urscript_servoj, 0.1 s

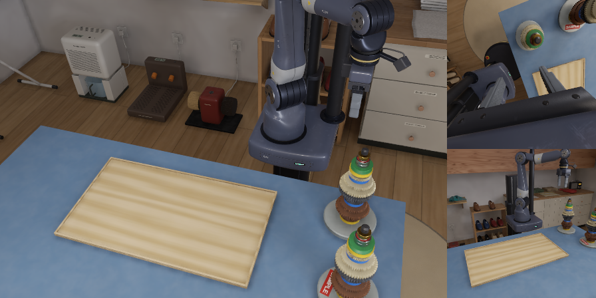R joints -43 5 75 0 100 133, 310 233 380, 0 1 -100, 100 0 0, 70. Torso joints 468. Base. Camera 1192 248 1017, -67 -29 -68, -34 94 -6
servoj([-0.7480, 0.0917, 1.3024, 0.0026, 1.7397, 2.3235])
rq_move(93)
set_torso([0.468])
set_base([0.000, 0.000, 0.0000])

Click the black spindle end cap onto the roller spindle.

halt
